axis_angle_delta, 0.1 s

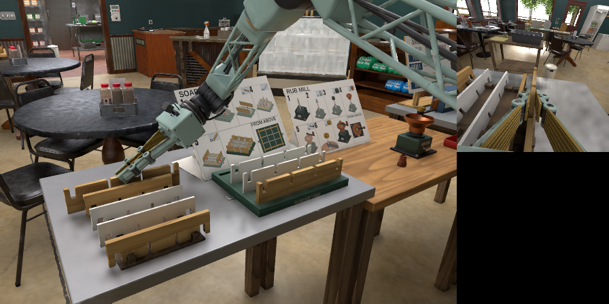R 998 268 86, -1 84 -54, 100 1 0, 11. Base. Camera 117 481 510, 78 -49 -38, -52 -85 1

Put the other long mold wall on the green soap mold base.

position: 0.0 -0.1 2.3; gripper: 0.0
